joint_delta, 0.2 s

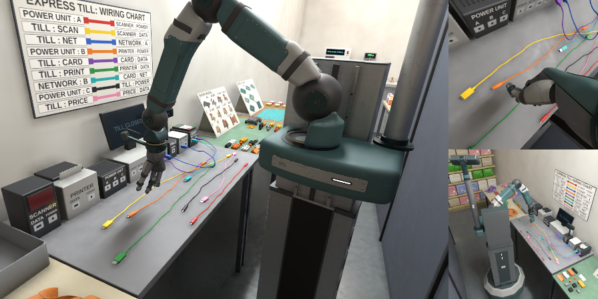R joints 76 47 110 23 81, 207 -433 892, 55 24 -80, -73 -32 -60, 0, tips 54 53 113, 21 45 119, 5 37 70. Torso joints 752. Base. Camera 721 182 1343, -78 -51 -36, -56 82 5

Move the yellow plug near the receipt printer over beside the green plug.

R501500500500499500t500500500i500500500m500501501 B554499468
